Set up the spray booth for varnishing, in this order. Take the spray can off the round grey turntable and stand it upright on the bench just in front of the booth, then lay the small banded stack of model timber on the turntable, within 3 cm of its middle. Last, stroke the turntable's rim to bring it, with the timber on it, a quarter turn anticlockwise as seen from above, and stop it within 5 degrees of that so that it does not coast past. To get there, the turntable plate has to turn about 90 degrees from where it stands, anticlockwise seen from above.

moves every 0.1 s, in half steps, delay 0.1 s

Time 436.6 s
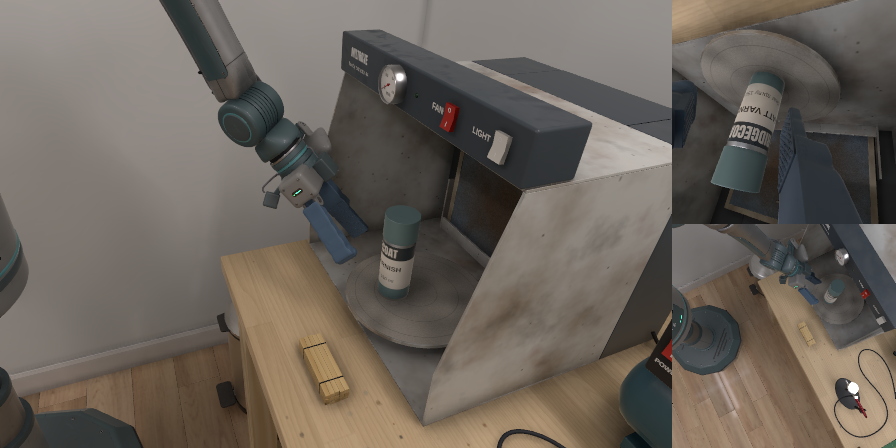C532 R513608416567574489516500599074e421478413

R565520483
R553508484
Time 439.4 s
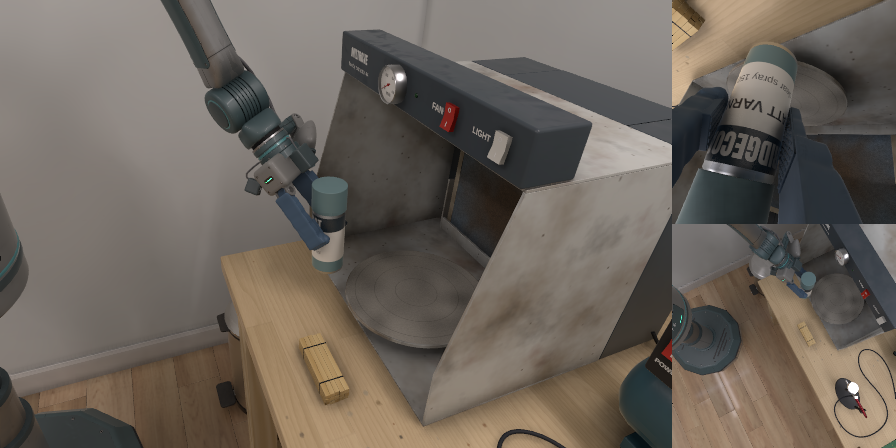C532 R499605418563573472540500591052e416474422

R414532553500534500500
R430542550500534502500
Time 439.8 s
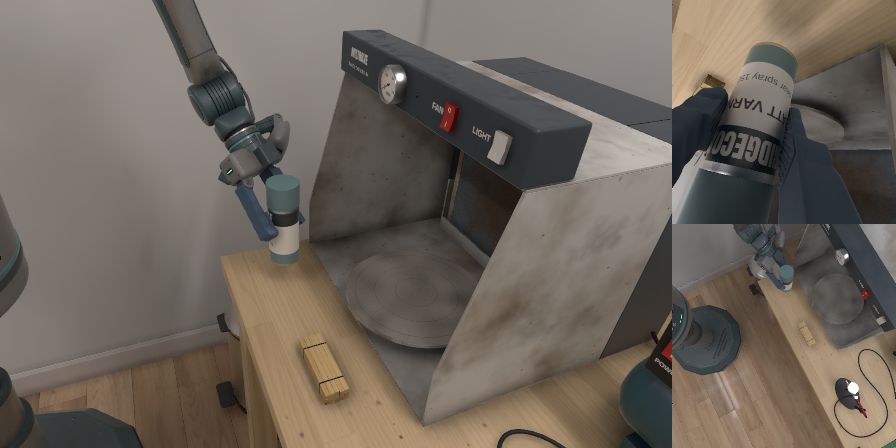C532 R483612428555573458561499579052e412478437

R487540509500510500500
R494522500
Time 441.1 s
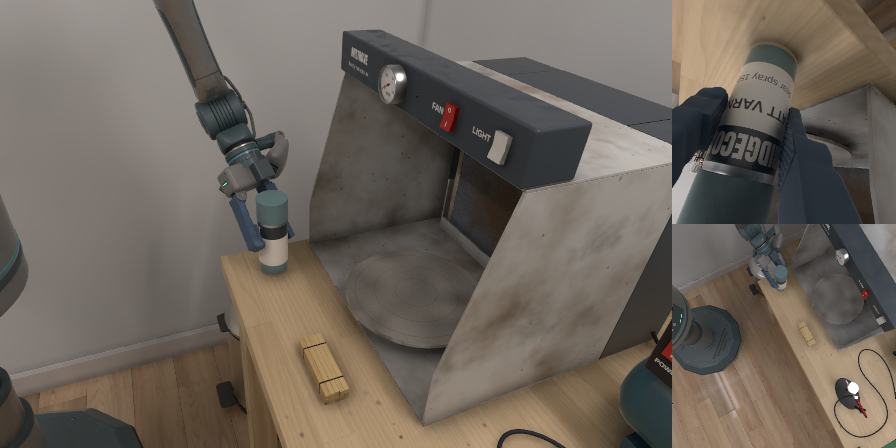C532 R479621431550572452569500572052e414487443

hold
hold
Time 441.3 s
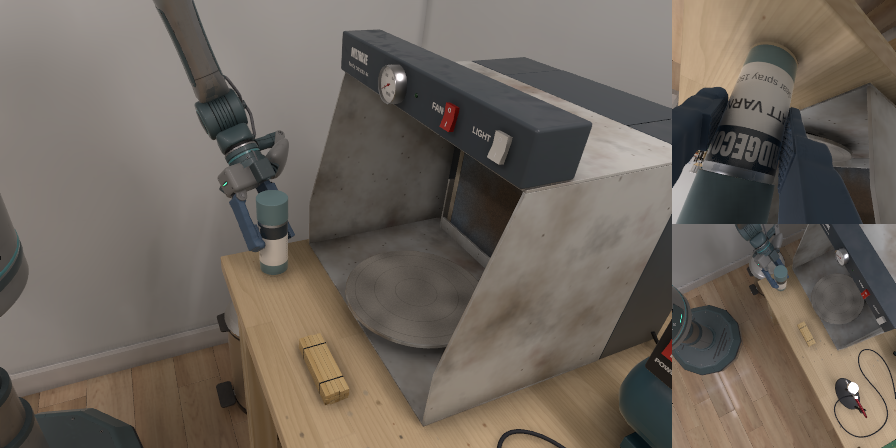C532 R479621431549573453569500572052e414487443

hold
hold
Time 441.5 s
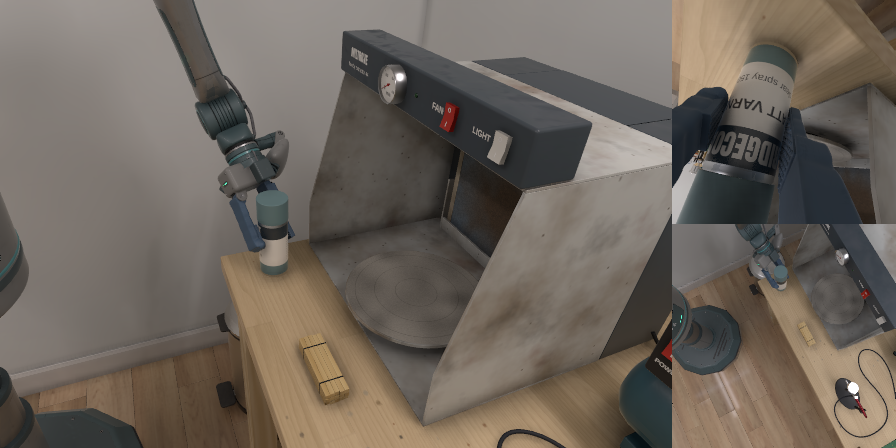C532 R479621431550573453569500572052e414487443

R498498498500500500510
hold
R498498498500500500523
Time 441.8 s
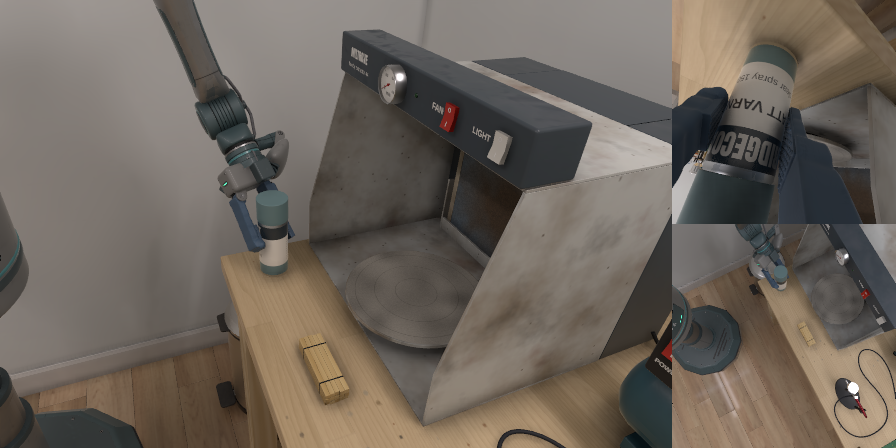C532 R479621431549573453569500572054e414487443

hold
hold
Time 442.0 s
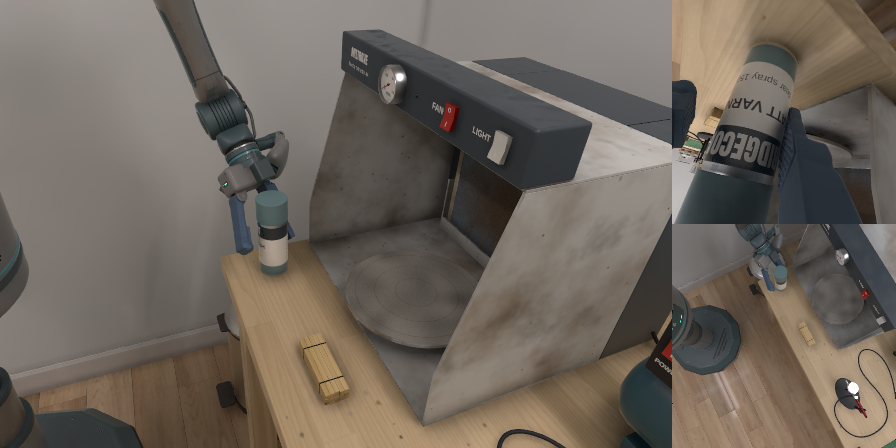C532 R479621431549573453569500572075e414487443

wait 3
R487486513
R474476530
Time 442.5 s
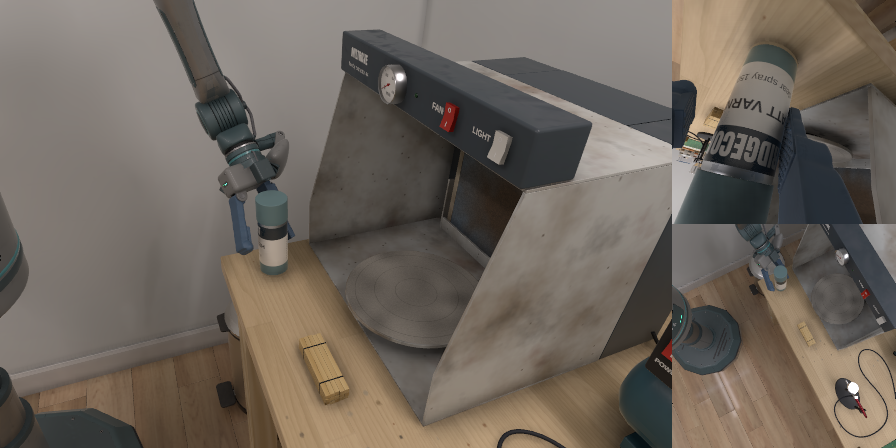C532 R479621431549573453569500572075e414487443

R460462549
R450454558500502500500
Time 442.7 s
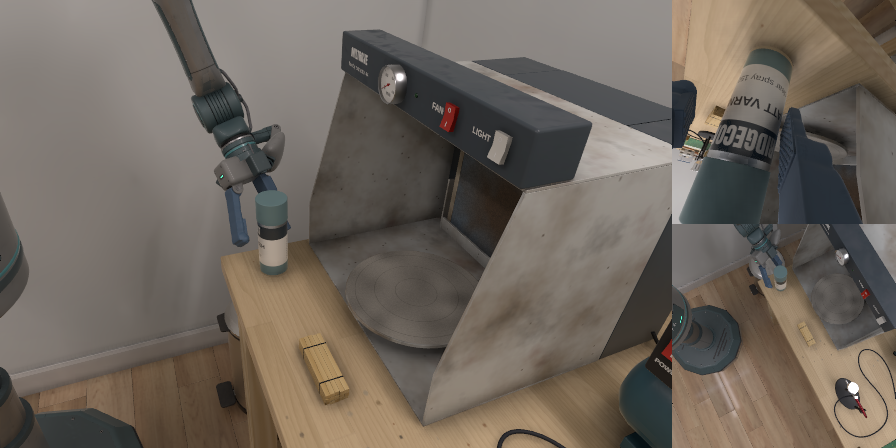C532 R476618435550573453569500572075e412485444

R442446553500508500500
R437446537502512502500
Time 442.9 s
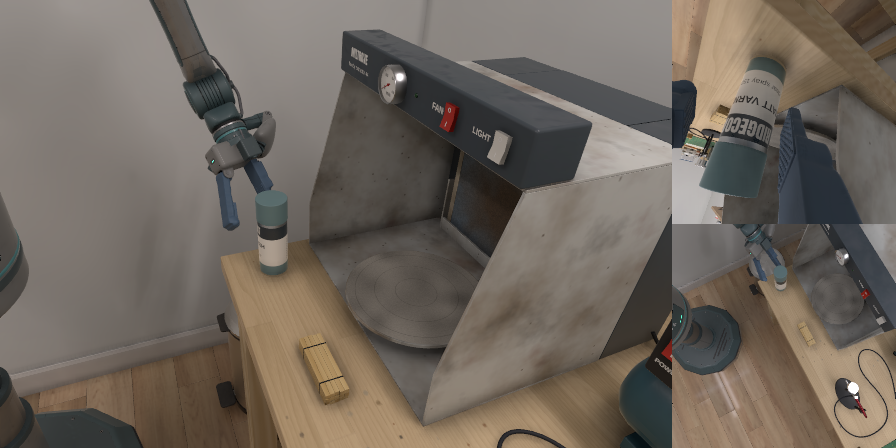C532 R471613442549573452570500572075e407481448

R436454503504516504500
R443460468504518504500
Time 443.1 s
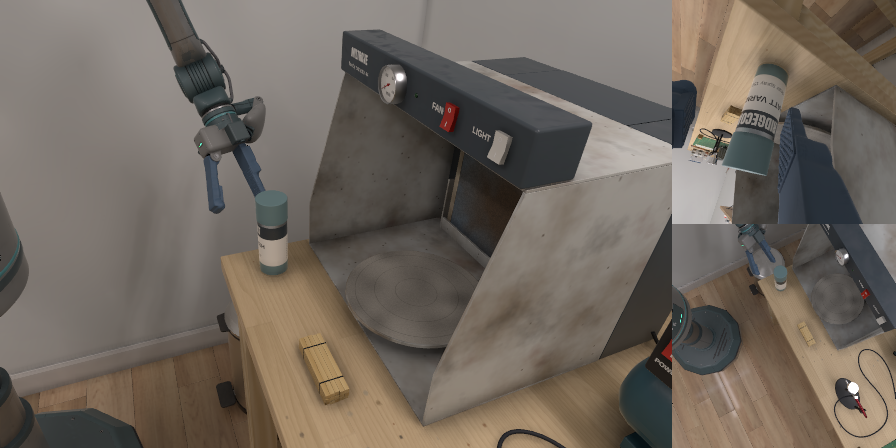C532 R464608445547574451573499568075e402476450

R456474429504518504500
R472484404502518504500
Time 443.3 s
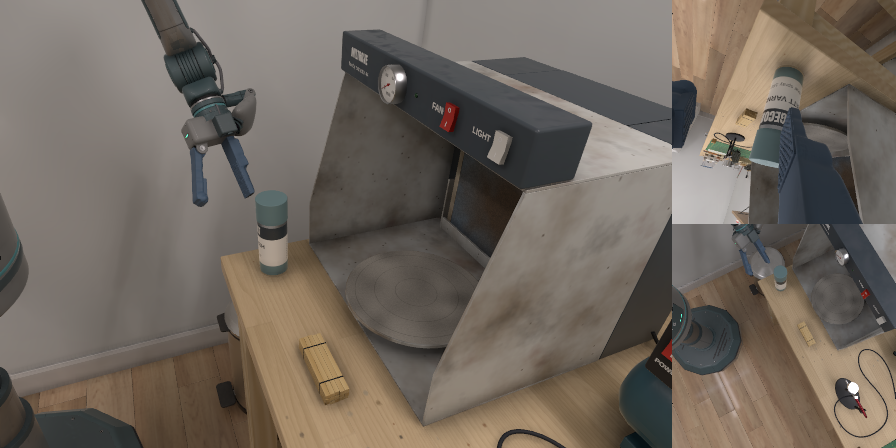C532 R459605441543575449577499564075e400471449

R489496389502516504500
R503502387502514502500
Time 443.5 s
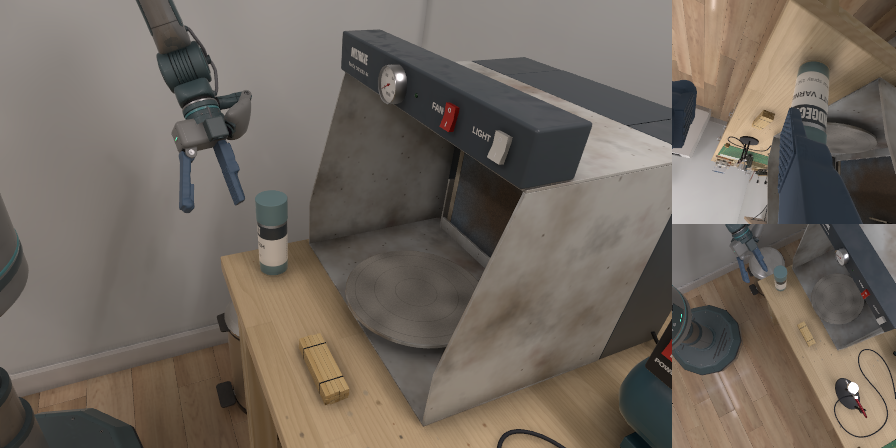C532 R457604430538576448581500559075e400468444

R515508388502512502500
R526512392500512500482
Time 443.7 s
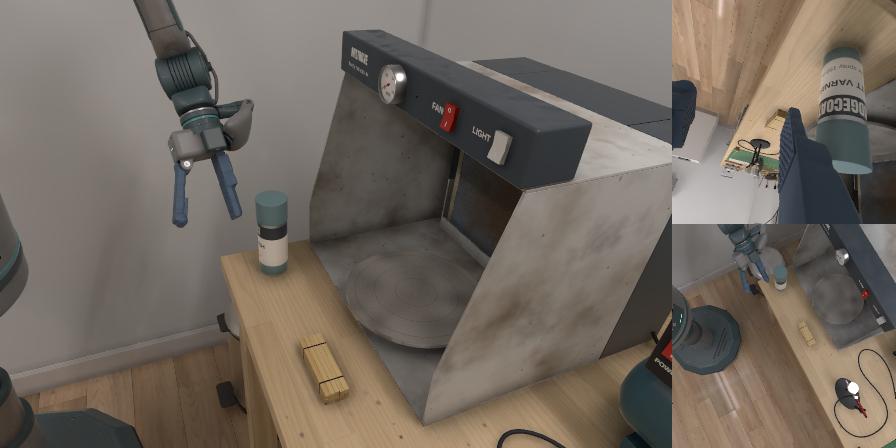C532 R458604418536577447583500555075e403466437

R536516395500510500500
R546518402500510500500
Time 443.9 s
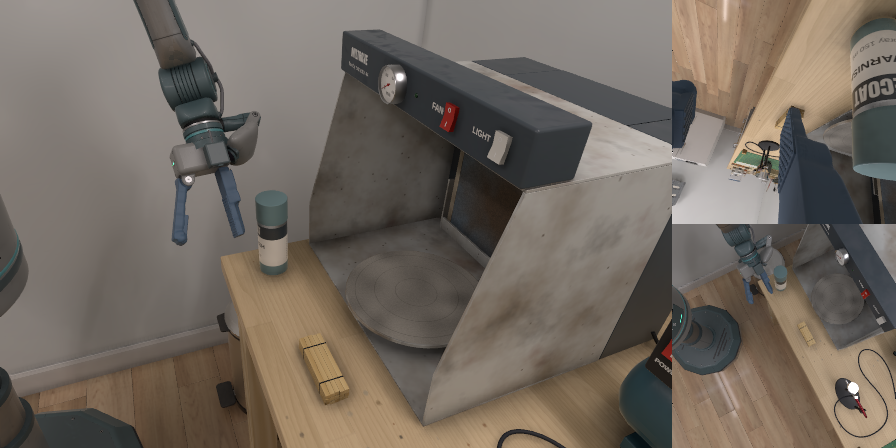C532 R461606407533577446586500552075e408467430

R557518409498510500500
R563522415498508498500
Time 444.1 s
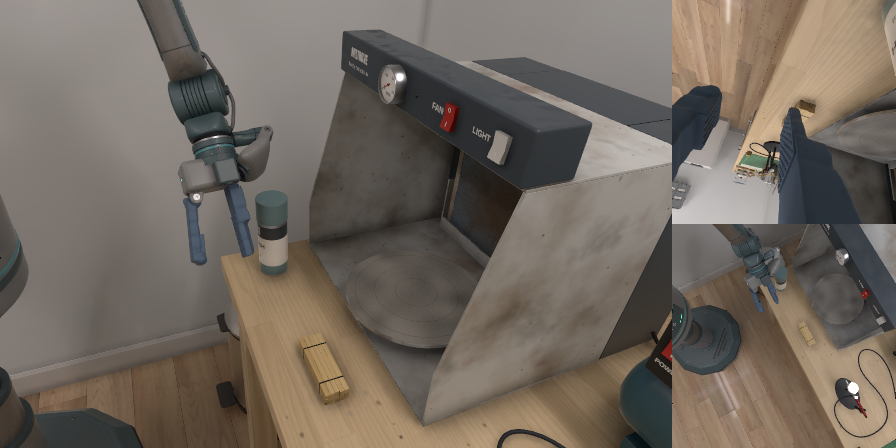C532 R467609397531578445587500549057e412469424

R574524424498508498500
R581524431498508498500
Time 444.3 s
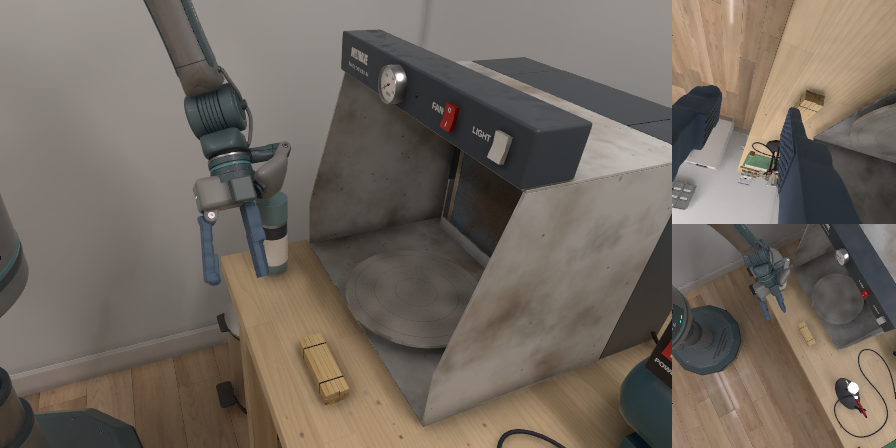C532 R474611389529577443589500546057e417473418

R586524447498508498500
R585522463498508498500
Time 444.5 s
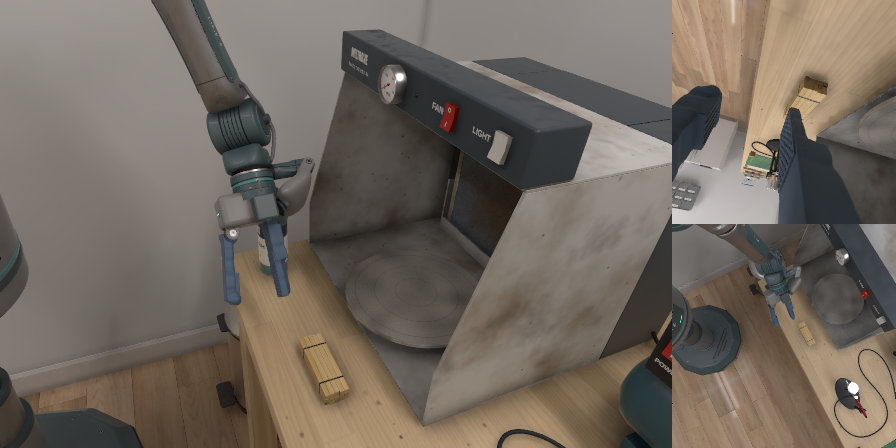C532 R483614382527577442590501543057e421478413

R573516482498506498500
R556510496500506498500
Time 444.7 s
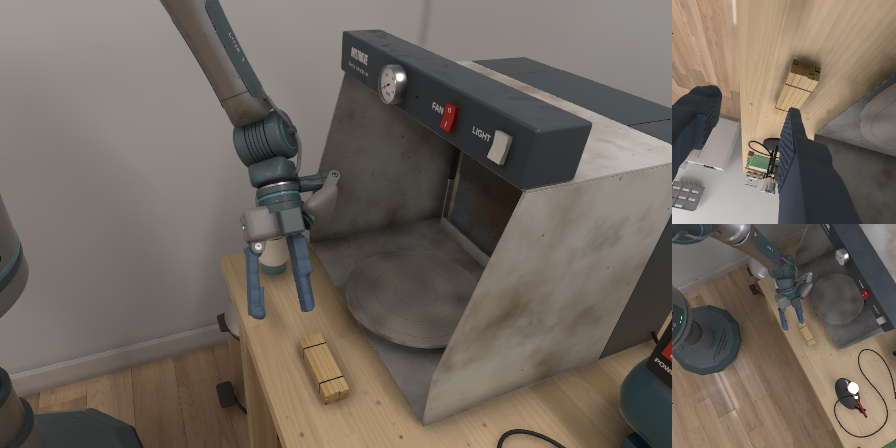C532 R492617379525576441592501540057e425485410

R530502502
R510498501500500498500
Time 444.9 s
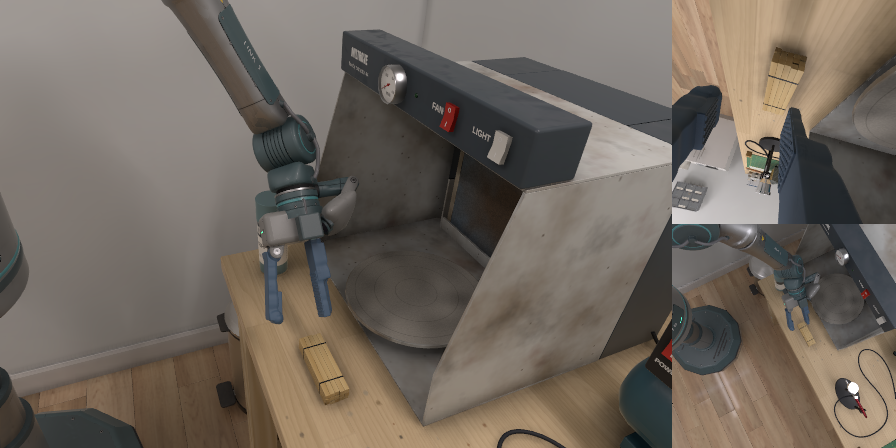C532 R497618379524576440592501538057e427489409

hold
hold
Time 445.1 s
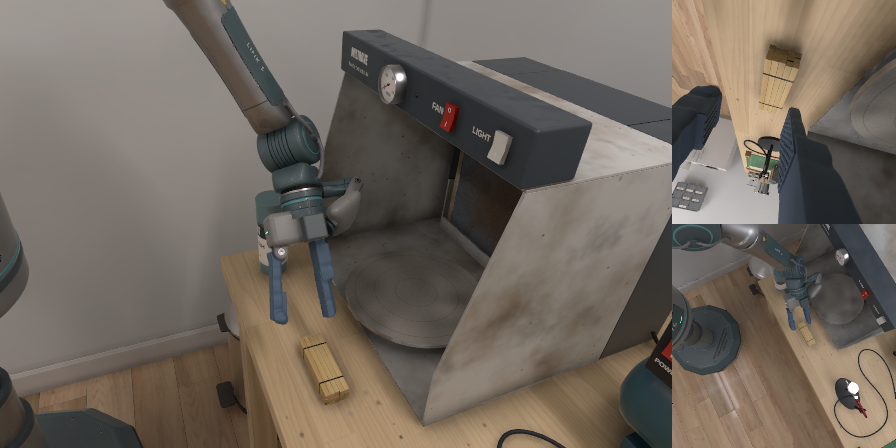C532 R498618379525576440592500538057e427491409

hold
hold
R498498502
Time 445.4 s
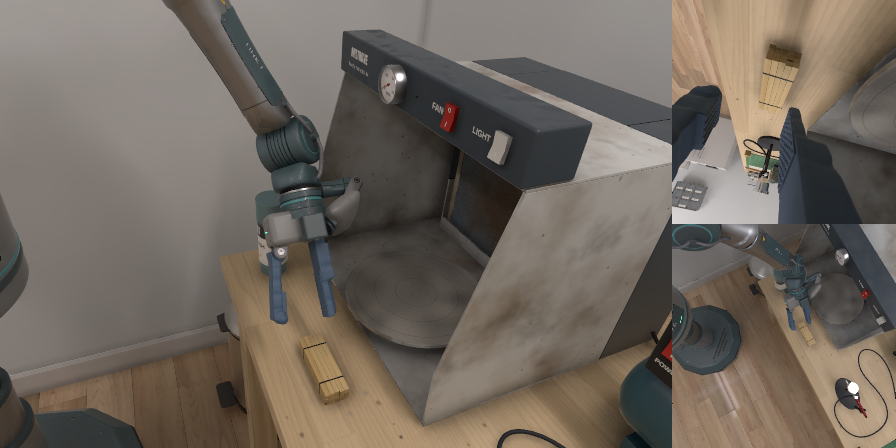C532 R498618379525576440592500539057e427491409

hold
hold
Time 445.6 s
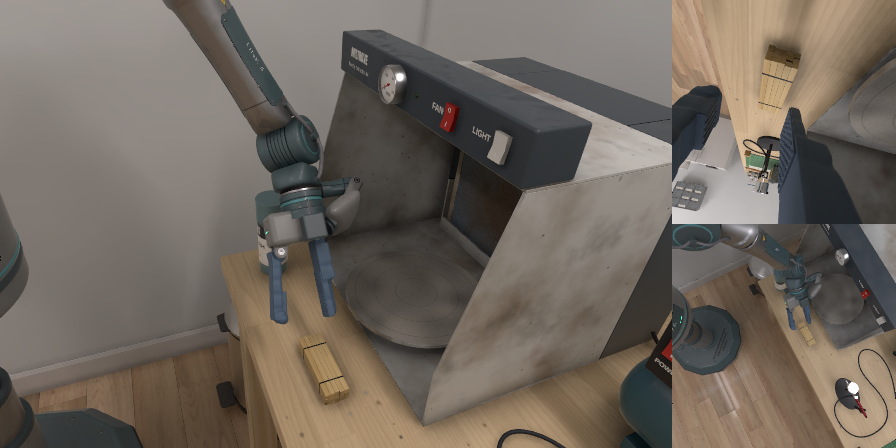C532 R498618379525576440592500539057e427491410

hold
R509510481
R519524464
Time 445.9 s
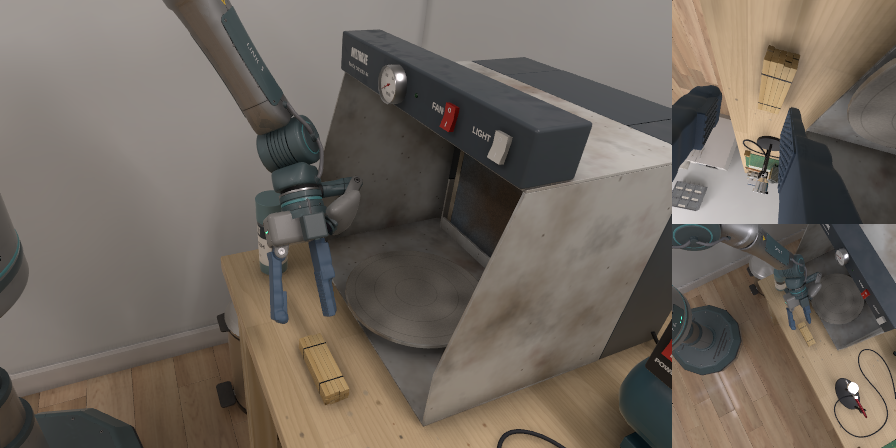C532 R498618379525576440592500539057e427491410

R520548452
R516560455
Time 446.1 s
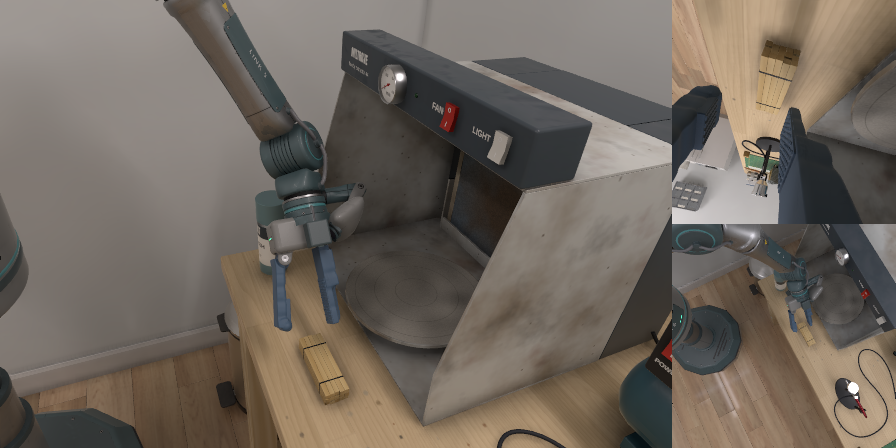C532 R500620376525576440592500539057e429494408

R509556467
R504540480500498498500
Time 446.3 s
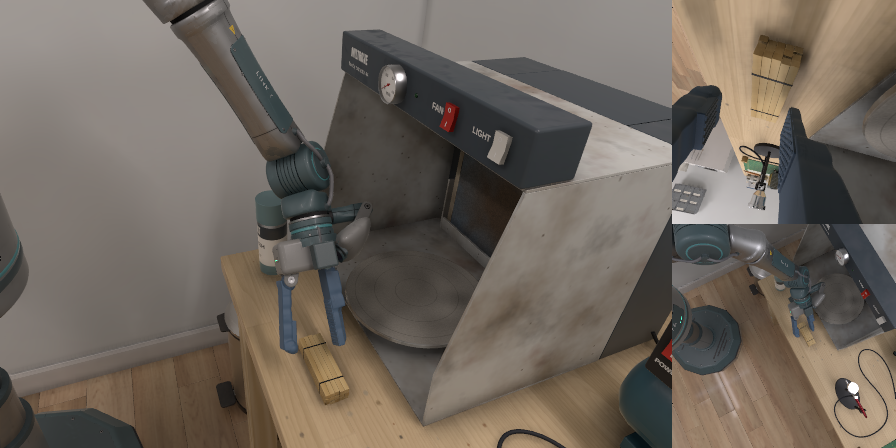C532 R502627371525576440592500538057e431500405

R499520492
hold
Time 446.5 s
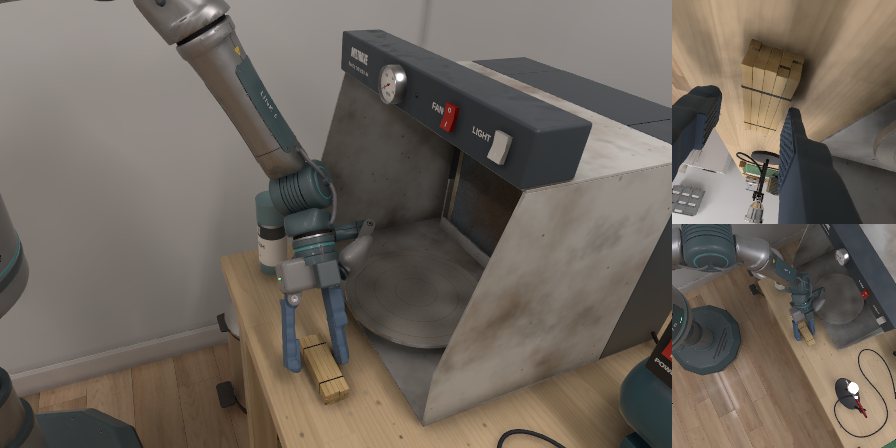C532 R503632369525576440592500539057e432504403

hold
hold
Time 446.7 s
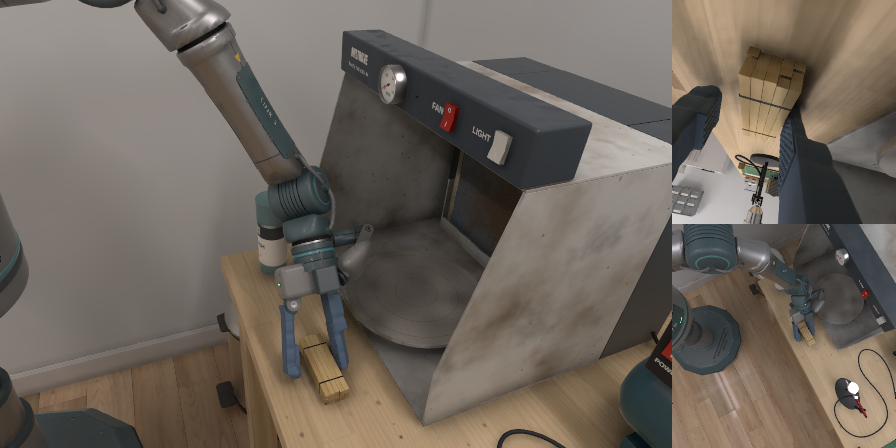C532 R503633369526576440592500539057e432505403

R496496498500500500484
R494496496500500500471
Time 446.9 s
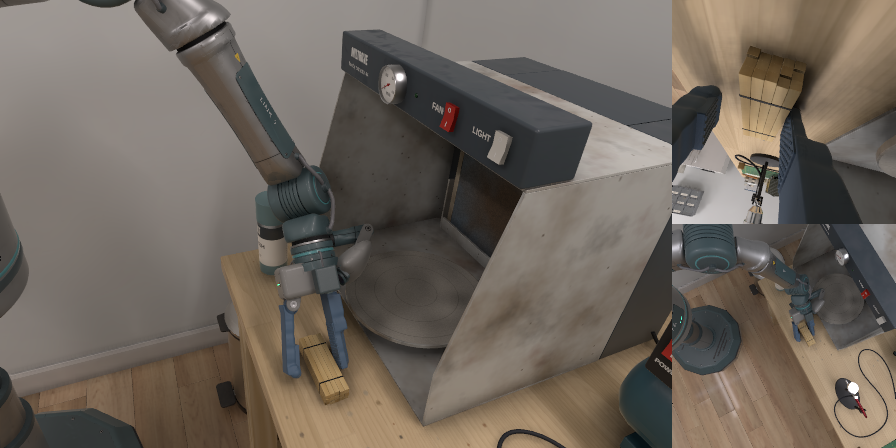C532 R503633369526576440592500539057e432505403

hold
hold
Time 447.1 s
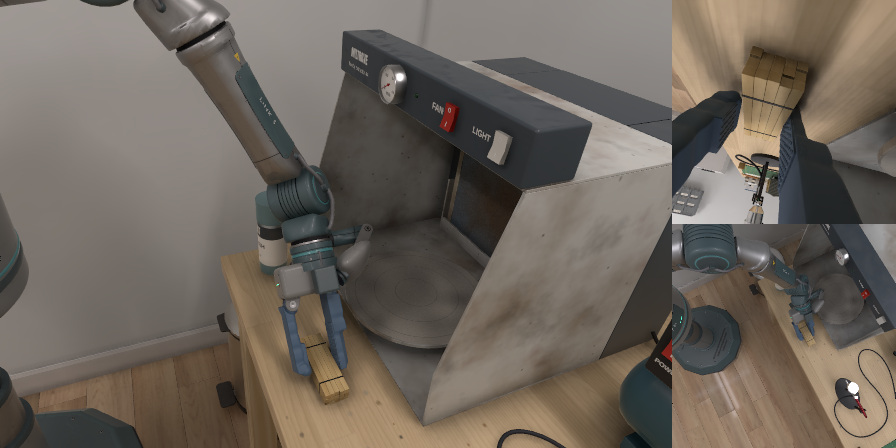C532 R503633368525576440592500539034e432505403

hold
R498494500
R498478500500498500500
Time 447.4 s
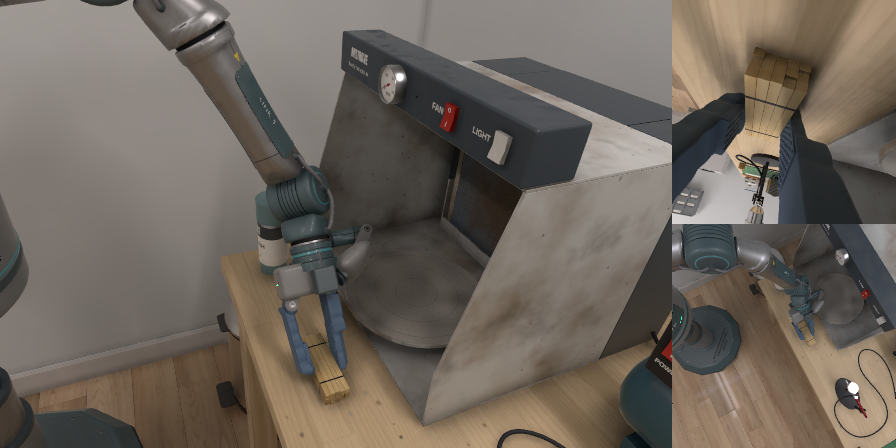C532 R503633368525576440592500539034e432505403

R502462504500492500490
R518452521500482500500
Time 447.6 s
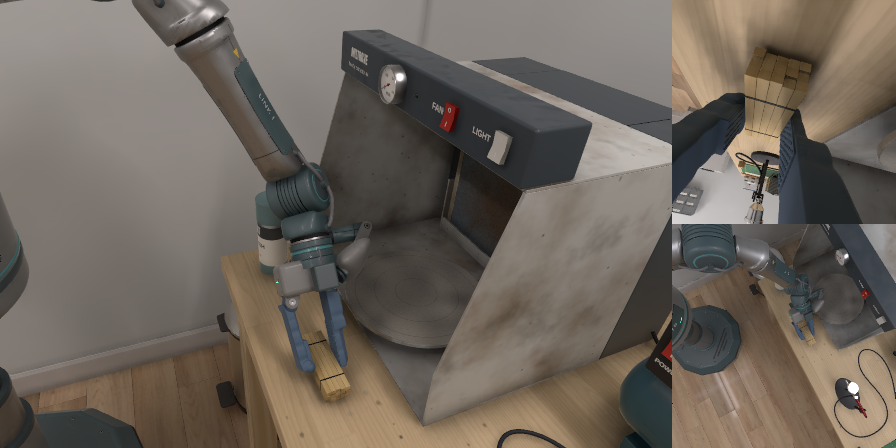C532 R503630369526576440592500540034e432504403

R533452540500470500500
R551456558500464500500
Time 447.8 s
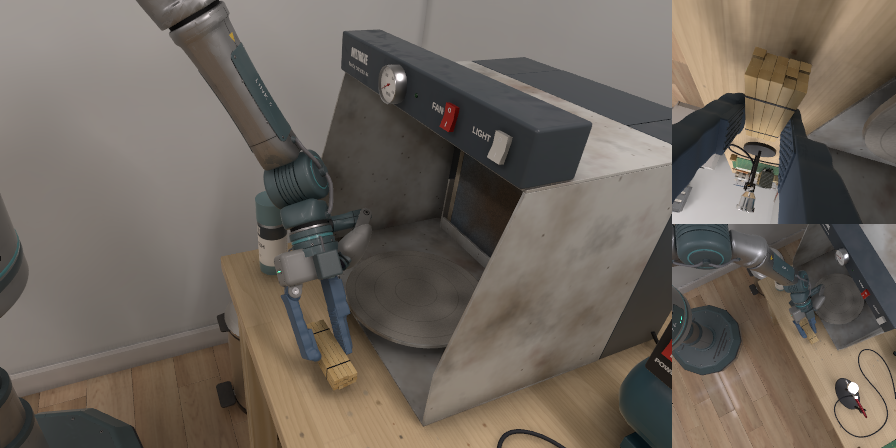C532 R505626371531576443588500547034e431500403

R562464569500462498500
R568472575500460498500
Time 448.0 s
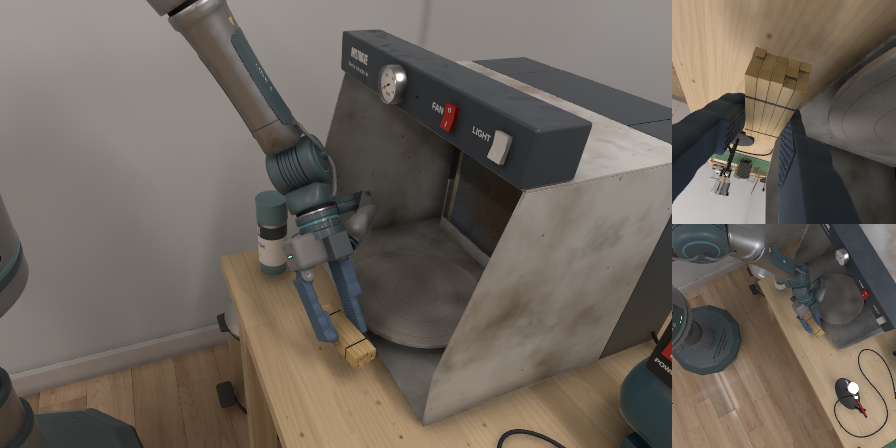C532 R511622378538576447581500559034e430496405

R568478577500458500500
R566482575500458500500
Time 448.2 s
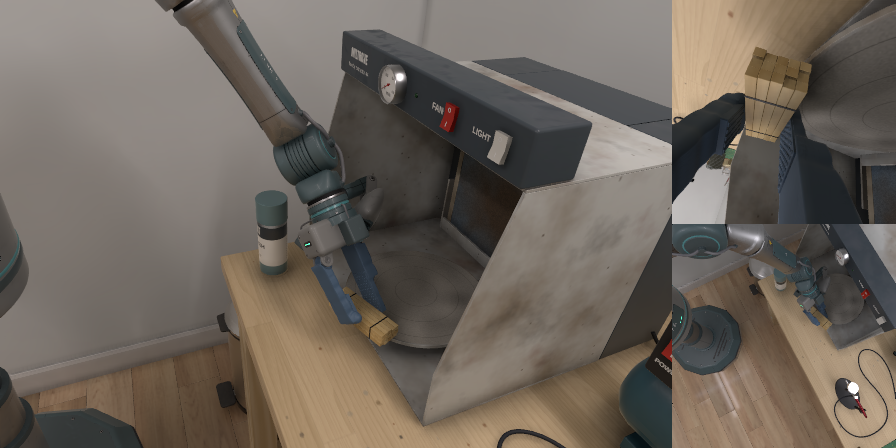C532 R518619386545575453572500570034e429496408

R564486573502460498500
R562492571502460498500
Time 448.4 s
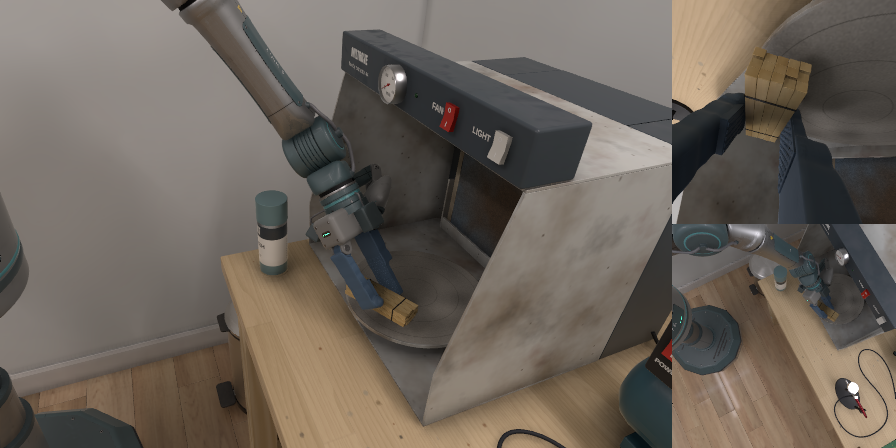C532 R525618394552576460561501579034e429497410

R557498566502460500500
R547508557502460500500
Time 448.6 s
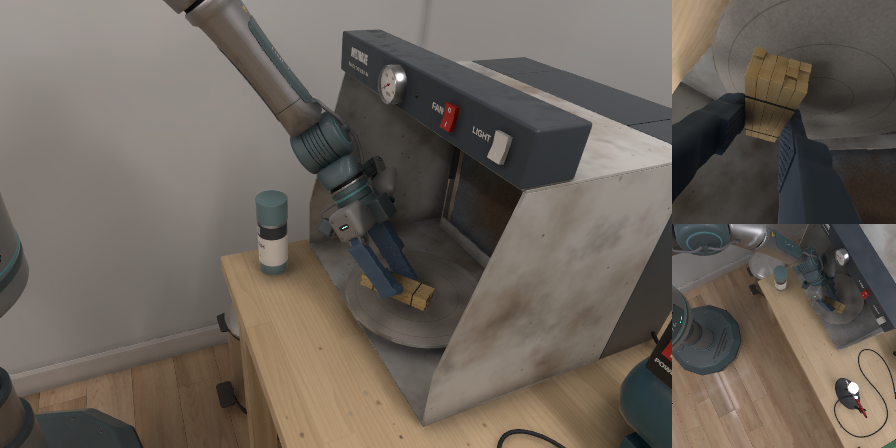C532 R532618402557576468549500587034e430499411

R536516543502464500500
R520528525500474500500
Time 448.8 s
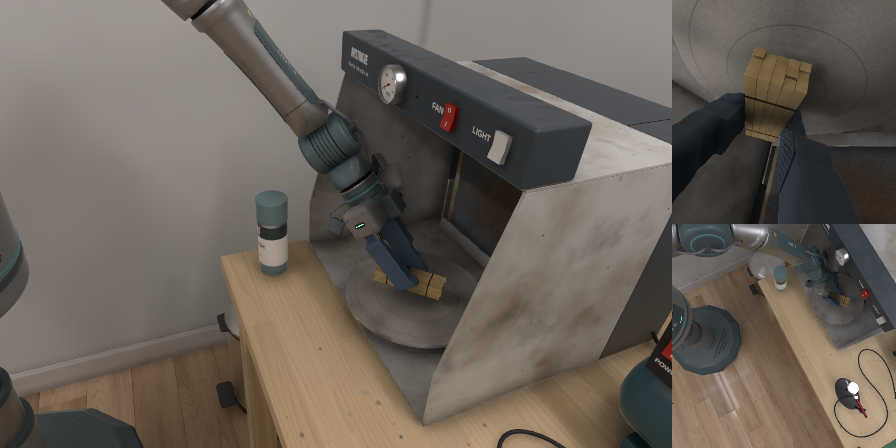C532 R537619407560576476537500593034e430501412

R507530509500486500500
R498522502
